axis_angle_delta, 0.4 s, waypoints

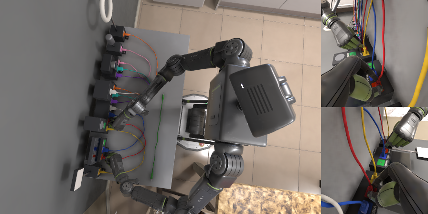R 584 125 50, 80 -4 -59, 5 100 0, 0, tips 16 36 124, 17 56 126, 7 45 63, -11 43 56, -22 42 51. L 572 325 46, 84 -3 -55, 3 100 0, 5, tips 17 -32 124, 16 -59 124, 6 -45 63, -11 -43 57, -22 -41 52. Base. Camera 303 149 1131, 2 -14 -99, -99 -14 1

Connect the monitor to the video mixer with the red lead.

right position: 0.0 -0.1 -0.2; rotation: -0.65 0.45 -0.61 0.2; thumb: 0.2 2.9 -1.3; index: 0.5 -3.0 -1.5; middle: 0.0 0.0 0.0; ring: 0.0 0.0 0.0; little: 0.1 -0.1 0.1
left position: 0.1 0.0 -0.1; rotation: 0.57 -0.52 -0.64 0.3; gripper: 0.7; thumb: -0.2 0.1 0.0; index: -0.1 -0.2 0.1; middle: 0.0 0.2 0.9; ring: 0.1 0.3 0.7; little: 0.1 0.2 0.7
base: 0.0 0.0 0.0
